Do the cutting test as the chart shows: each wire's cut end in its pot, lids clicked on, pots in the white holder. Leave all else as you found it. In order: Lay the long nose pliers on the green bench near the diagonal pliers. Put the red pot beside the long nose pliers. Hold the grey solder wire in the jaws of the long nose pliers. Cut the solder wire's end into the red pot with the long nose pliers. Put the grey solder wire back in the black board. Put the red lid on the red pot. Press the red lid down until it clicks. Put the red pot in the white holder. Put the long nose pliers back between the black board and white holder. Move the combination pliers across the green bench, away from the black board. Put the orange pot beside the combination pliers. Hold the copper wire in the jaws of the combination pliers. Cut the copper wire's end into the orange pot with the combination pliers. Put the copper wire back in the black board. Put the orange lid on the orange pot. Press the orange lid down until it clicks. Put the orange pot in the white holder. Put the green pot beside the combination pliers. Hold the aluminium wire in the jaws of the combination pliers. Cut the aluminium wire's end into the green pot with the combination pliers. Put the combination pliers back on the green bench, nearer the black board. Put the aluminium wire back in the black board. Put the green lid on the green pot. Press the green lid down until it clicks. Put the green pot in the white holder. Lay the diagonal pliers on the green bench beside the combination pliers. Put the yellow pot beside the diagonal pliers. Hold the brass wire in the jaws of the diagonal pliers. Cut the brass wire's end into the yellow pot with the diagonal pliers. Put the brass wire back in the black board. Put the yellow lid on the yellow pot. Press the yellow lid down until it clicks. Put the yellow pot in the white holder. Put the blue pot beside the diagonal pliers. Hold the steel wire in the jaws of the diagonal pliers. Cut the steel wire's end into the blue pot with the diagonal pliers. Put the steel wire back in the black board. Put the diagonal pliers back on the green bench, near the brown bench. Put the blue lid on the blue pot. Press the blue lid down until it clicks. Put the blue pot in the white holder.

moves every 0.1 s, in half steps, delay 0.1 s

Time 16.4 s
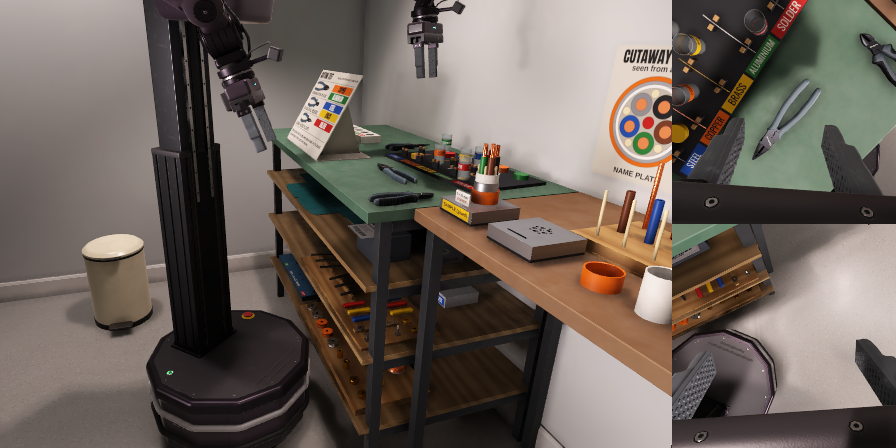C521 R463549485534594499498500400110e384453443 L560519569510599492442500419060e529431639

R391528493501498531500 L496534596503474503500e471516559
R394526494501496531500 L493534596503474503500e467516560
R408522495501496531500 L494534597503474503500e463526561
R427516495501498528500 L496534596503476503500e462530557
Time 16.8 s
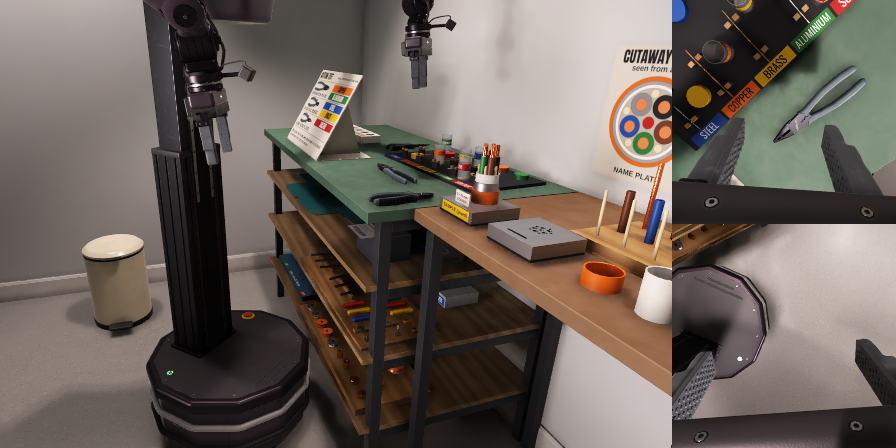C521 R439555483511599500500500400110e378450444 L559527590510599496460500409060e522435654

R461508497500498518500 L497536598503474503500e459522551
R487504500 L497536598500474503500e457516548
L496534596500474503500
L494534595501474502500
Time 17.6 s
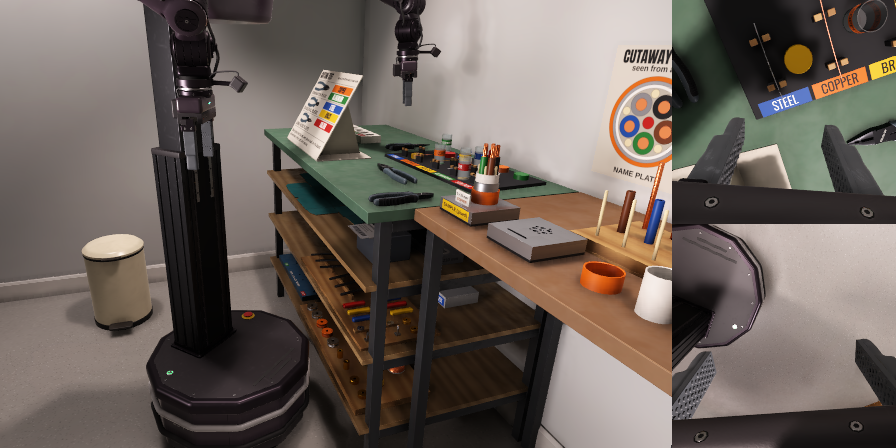C521 R432557482500600500501500400110e379451444 L557543633505600500499500400060e502443674

L494534595500474503500
L494532595500474503500
L495532592500474503500
L496532590500474503500
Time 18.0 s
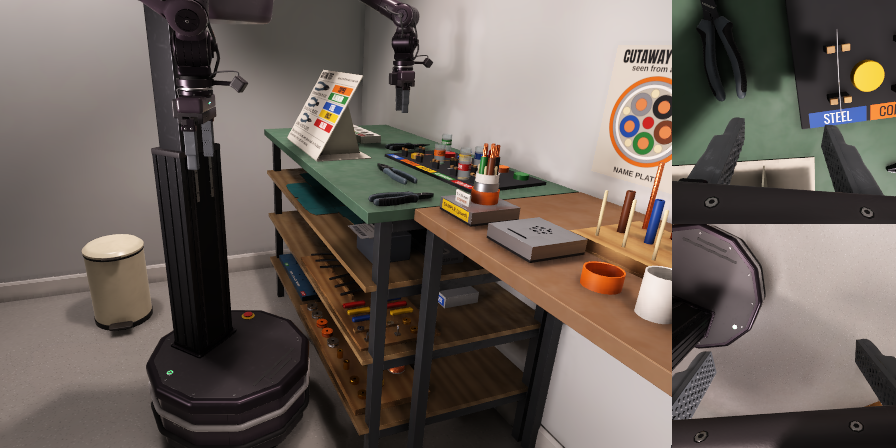C521 R432557482500600500501500400110e379451444 L557551654502600500519500402060e496445678

L496526575500474503500
L494520555500476503500
L496510530501486502500
hold
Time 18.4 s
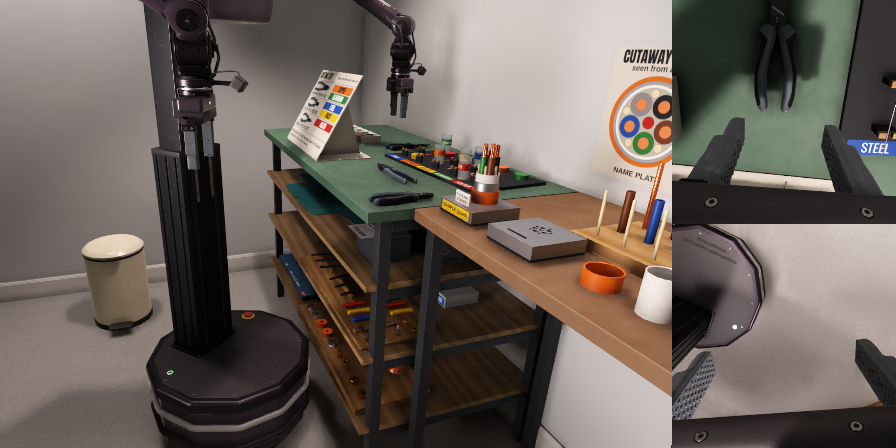C521 R432557482500600500501500400110e379451444 L556557669500600500536500407060e495445678

hold
hold
hold
R497498500
hold
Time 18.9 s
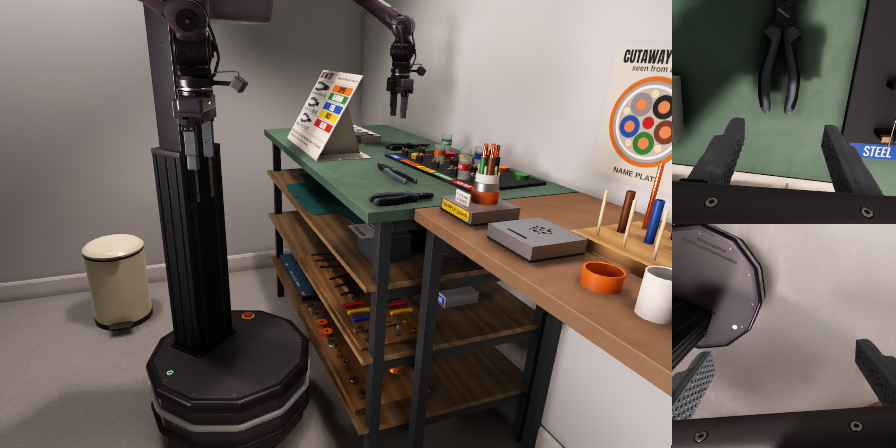C521 R432557482500600500501500400110e379451444 L556557670500600500537500407060e496445678

L497498497
hold
hold
hold
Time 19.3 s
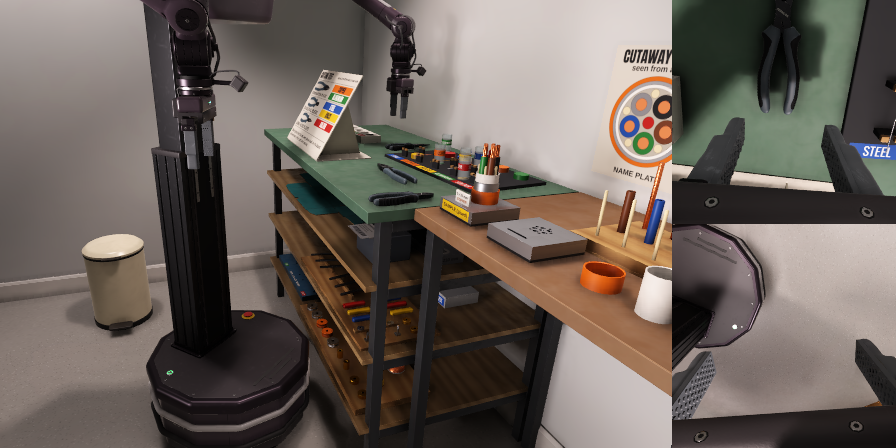C521 R432557482500600500501500400110e379451444 L556557669500600500537500407060e496445678

L512520508499498498500
L527546519
L536564524
L541570523e565538447
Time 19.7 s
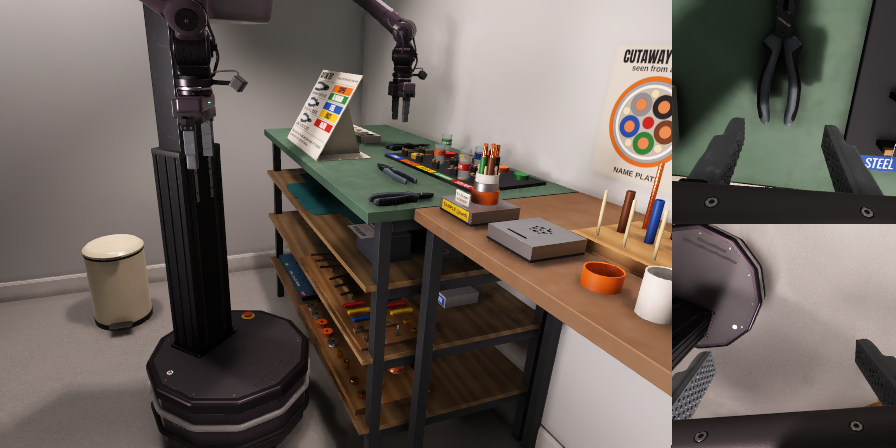C521 R432557482500600500501500400110e379451444 L559562671500600500538500407060e501446675

L533566519500498500500
L517558514
R494500500 L509546508
L503540503
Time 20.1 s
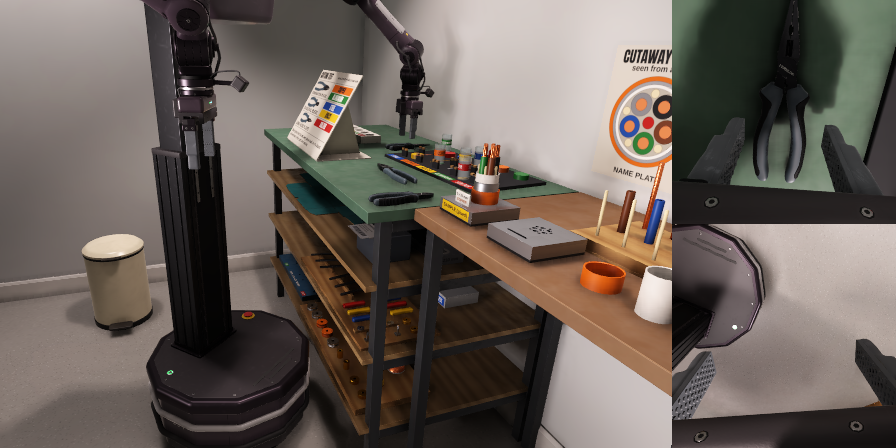C521 R433557482500600500501500400110e379451444 L567577676499600499538500408060e513454664

L501536502
L500534500
L497520500
hold
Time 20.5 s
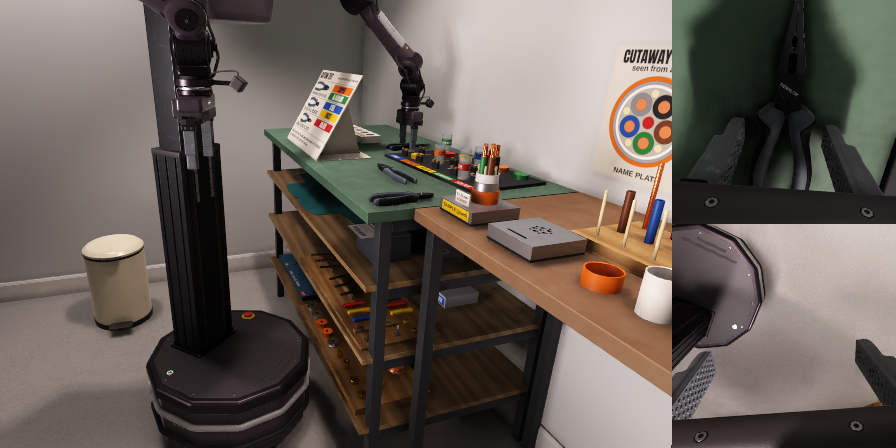C521 R432557482500600500501500400110e379451444 L567586676500600499538500408060e515462659

hold
hold
L497500500500500500460
L497500500500500500460
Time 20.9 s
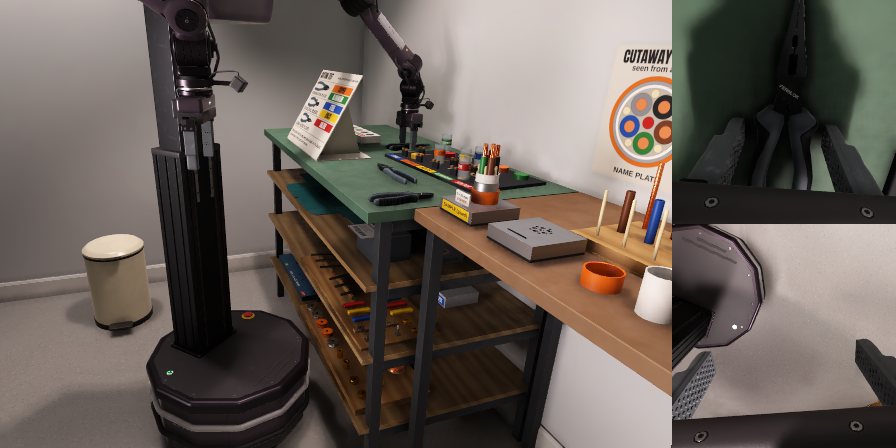C521 R432557482500600500501500400110e379451444 L567587676500600500538500408060e515463658

L497500500500500500460
hold
hold
L498500501500500500460
L497500500500500500490
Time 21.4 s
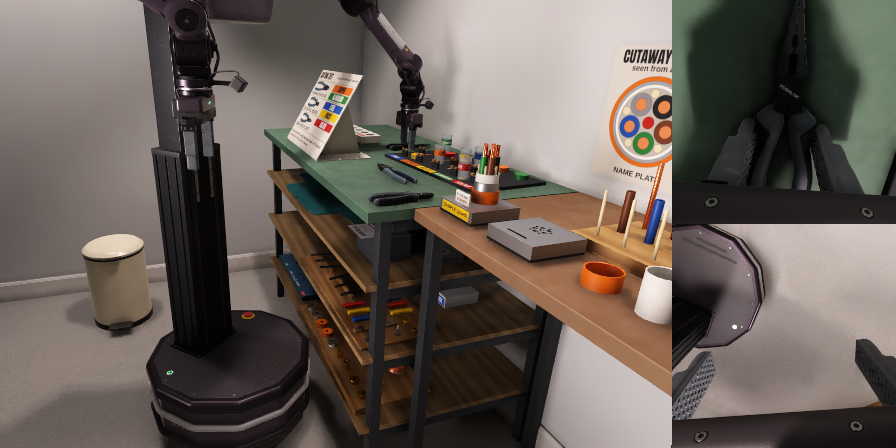C521 R432557482500600500501500400110e379451444 L567587676500600500539500408042e515463658

L497500500500500500490
L497500500500500500490
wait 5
R507500502 L500464500
R515502503500498497500 L499428498
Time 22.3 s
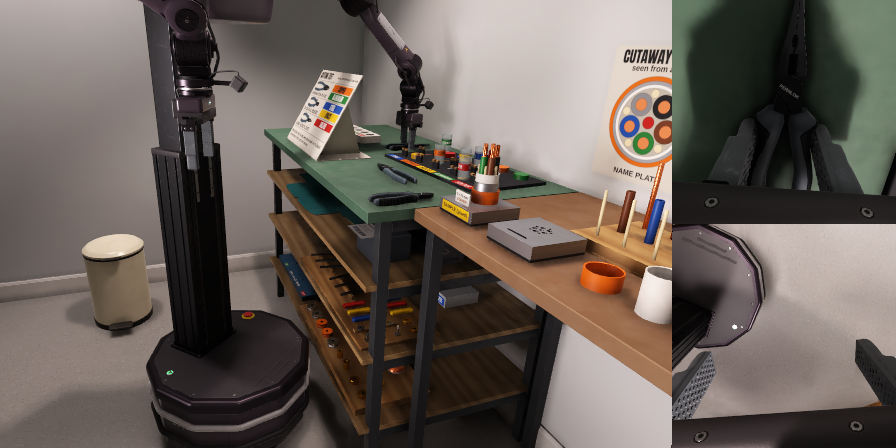C521 R432557482500600500501500400110e379451444 L567586676500600500538500408042e515463658

L495406488
L491404468500504500500
L487426445500518500500
R496500498 L486458425500532500500
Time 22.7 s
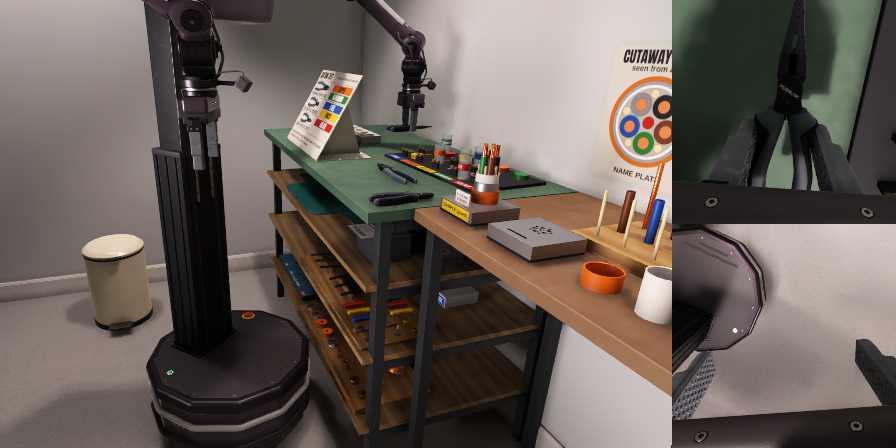C521 R435557483501600500502500400110e380451444 L567567672500600500536500407042e509450668

L488482415500538500500
R502500499 L489494414500538500500
L487498414500538500500e516498488
L487496414498538501500e515496484
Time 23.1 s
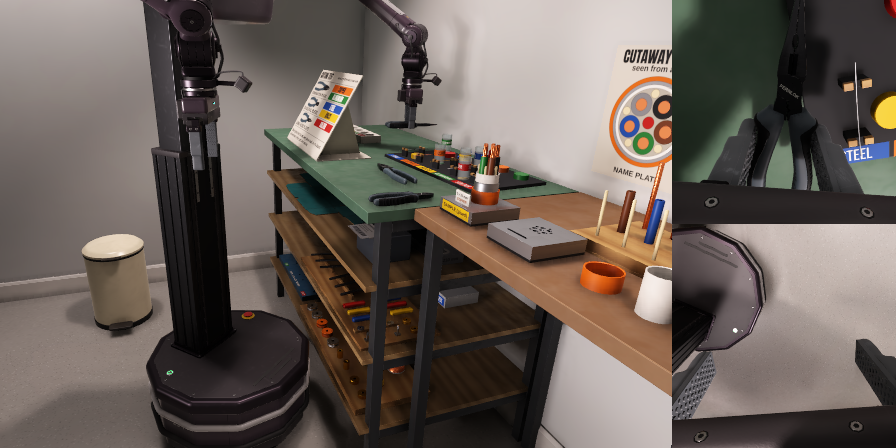C521 R435557482501600500502500400110e381452443 L564564653500600500508500400042e508448670

L485494415497536500500e521498482
L482496415500536500500
L484496414500538500500
L487496414500538500500
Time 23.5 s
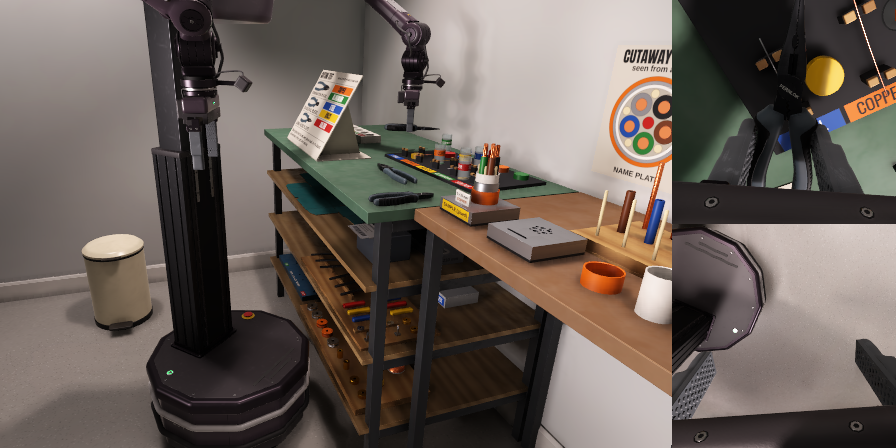C521 R435557483501600500502500400110e381451443 L562564634500600500479500402042e512447666

L487496414500538500500
L485496415500538500500
L484496417499536498500
L481496416499536498500e532502457
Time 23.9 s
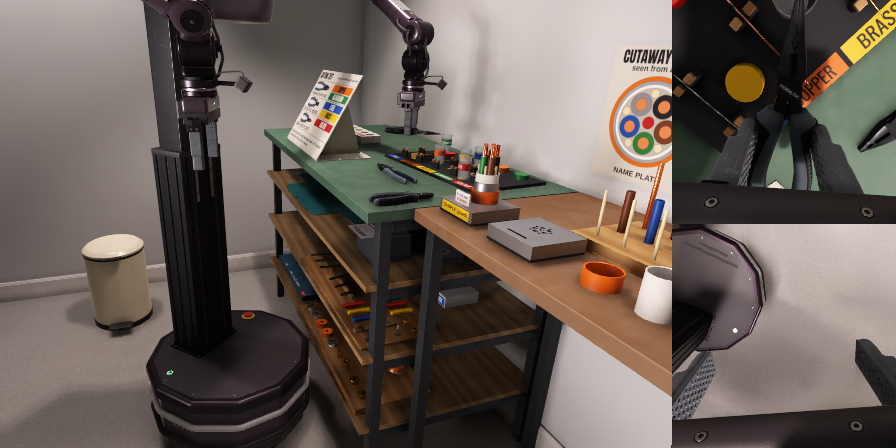C521 R435558482501600500502500400110e381451443 L559564615500600500452500412042e518448660

L476494417500538500500e532498454
L471494420500538500500e529498454
L459496425500536500500
L451496428500536500500
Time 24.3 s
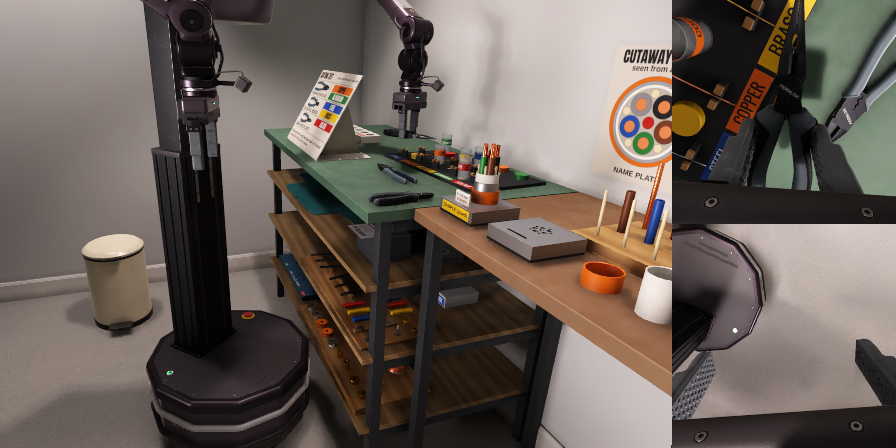C521 R435557482501600500502500400110e380452444 L554563597500600500429500430042e524449650

L444496435498538501500
L441496437498538501500
L438496437500538500500e521500450
L440496436500536500500
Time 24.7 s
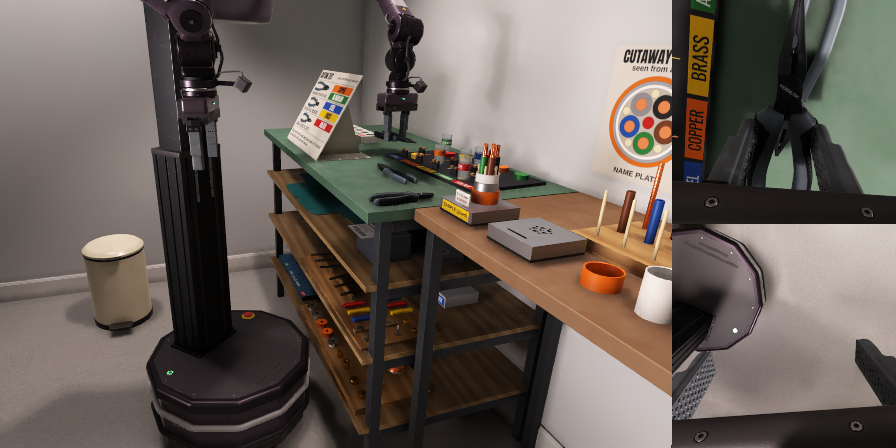C521 R435558482501600500502500400110e381452443 L542563582499600500412499453042e528450643

L442496436499536498500
L439498439500538500500
L439496439500538500500
L441496437498536501500e512504431
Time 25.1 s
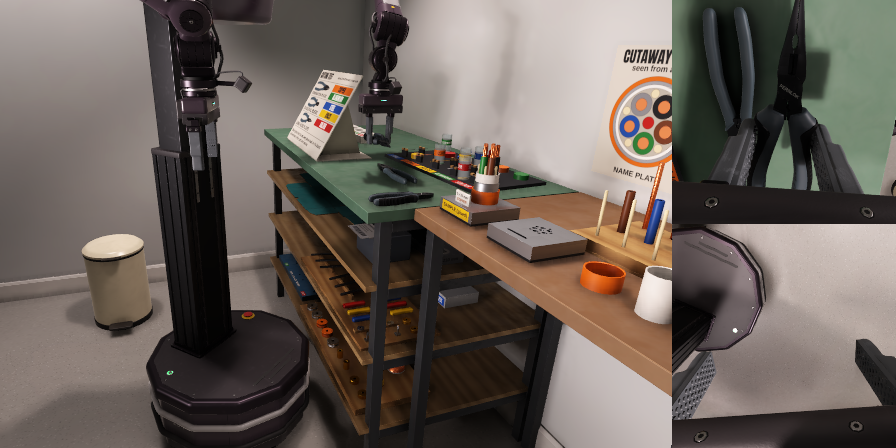C521 R435558482501600500502500400110e380452444 L529562568500600500402500481042e532451631

L442496439498538501500e509502424
L442496439500538500500
L442496439500536500500
L445498442499536498500
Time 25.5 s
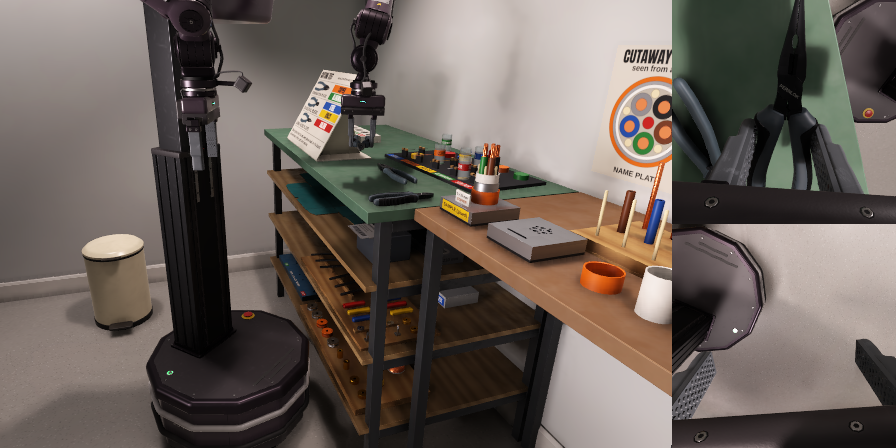C521 R435558482501600500502500400110e381451444 L516562554499600500400499509042e534452615

L454498453499538498500
L463496466498536501500
L480496483498520501500
L495498497500506500500
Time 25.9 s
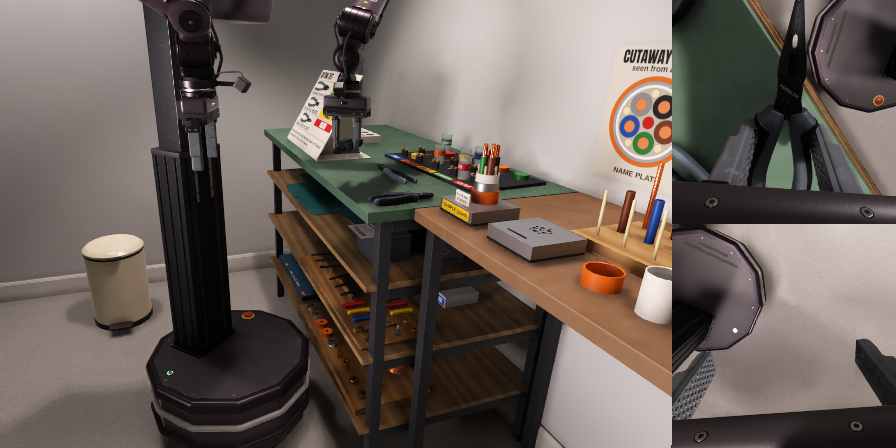C521 R434558482501600500502500400110e381451444 L507562543499600500406499535042e533453602

hold
L501498504
hold
hold
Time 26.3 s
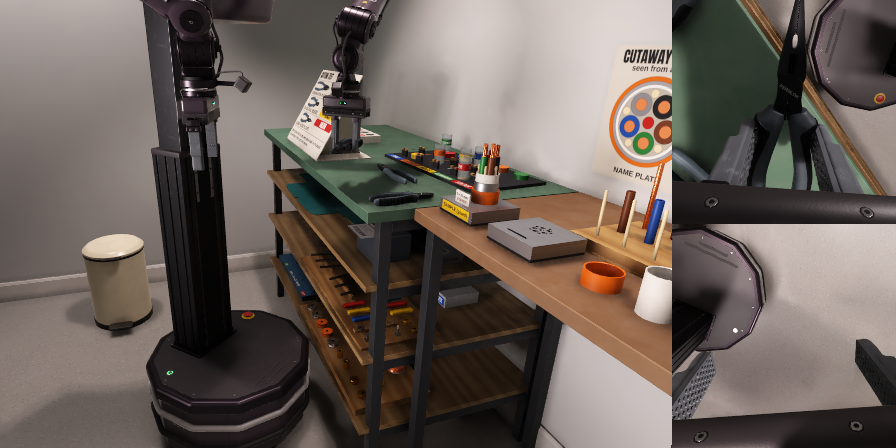C521 R435558482501600500502500400110e381452443 L507562543499600500407499536042e533453601

R497498503 L500498503
L501498504
hold
R498498504
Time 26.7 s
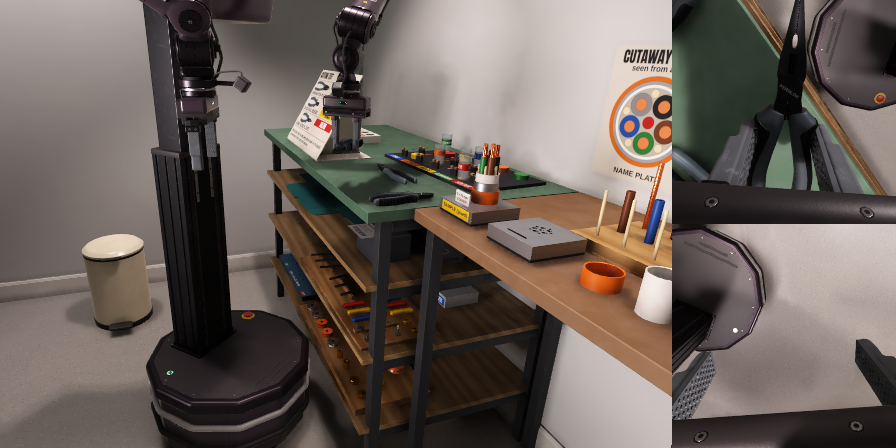C521 R434557482501600500502500400110e380451444 L507562544499600500407499536042e533453601

hold
hold
L497528503e497512490
L497560503e491530481
L497570503499500498500
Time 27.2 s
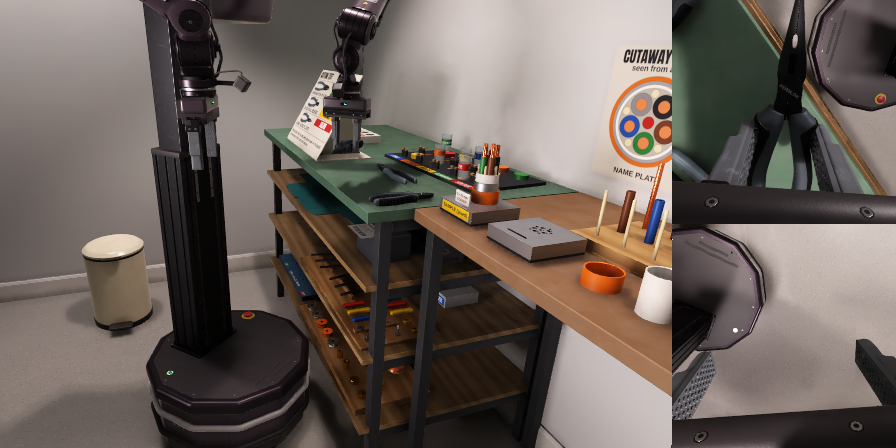C521 R434557482501600500502500400110e380451444 L507564544499600500407499536042e533454600

L496564501
L497556503
L497546503
L500540503
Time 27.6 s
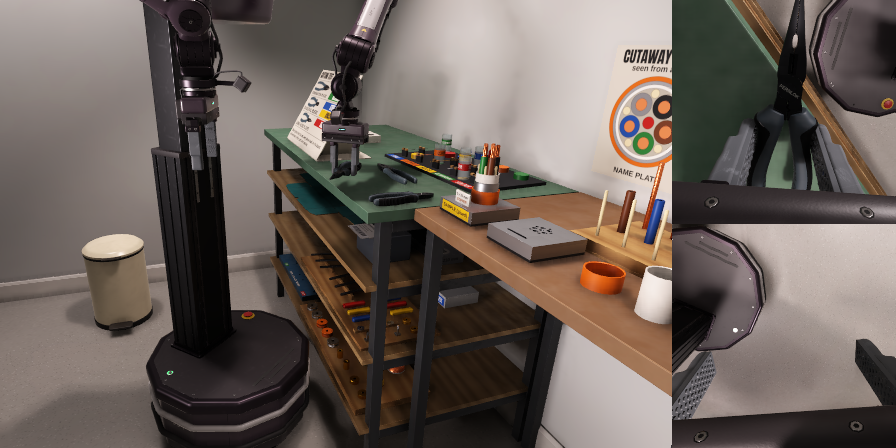C521 R434557482501600500502500400110e380451444 L507579543500600500407500536042e530463597

L498536501
L498520501
L500504503
hold
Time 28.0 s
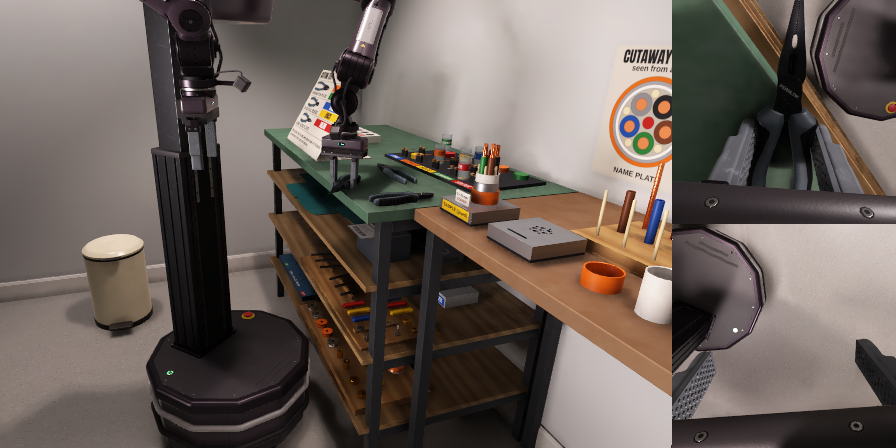C521 R434557482501600500502500400110e380451444 L506587543500600500407500536042e528468596

hold
L501500504500502500516
hold
hold
hold
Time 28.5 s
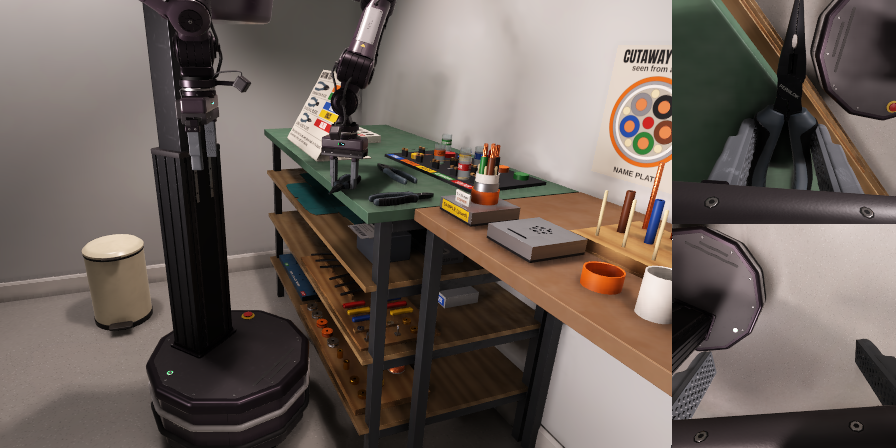C521 R434557482501600500502500400110e380452444 L507587543500600500407500537042e528468596

hold
hold
L495500504
hold
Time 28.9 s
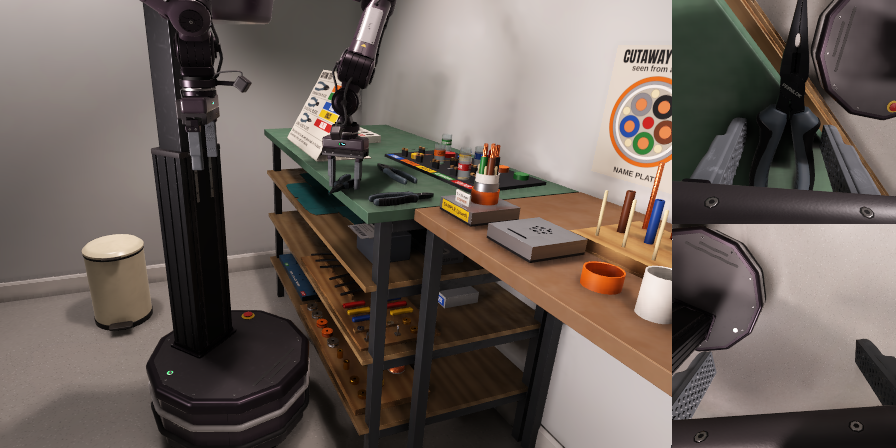C521 R434557482501600500502500400110e380452444 L507587543500600500407500537057e528468596

L497484503e503488497
L498454501e511470504
L500430500e516458513
L500418503e517452517
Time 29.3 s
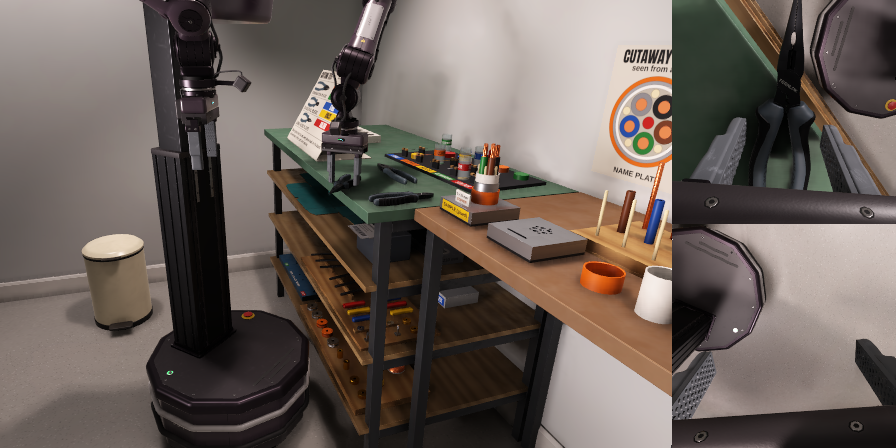C521 R434557482501600500502500400110e380451444 L507582544500600500407500537058e529465596

L500434503e512462511
L498470501
L498494501
hold
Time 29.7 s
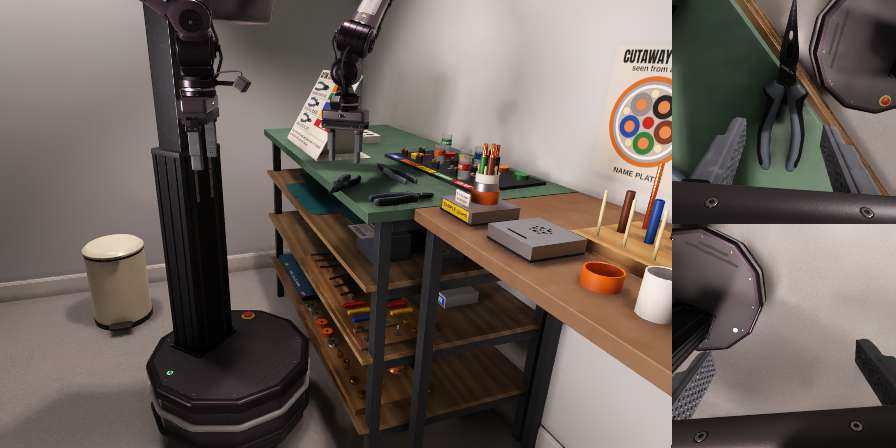C521 R434557482501600500502500400110e380452444 L506570544500600500407500537058e532457599

hold
hold
B501499500
B507494499
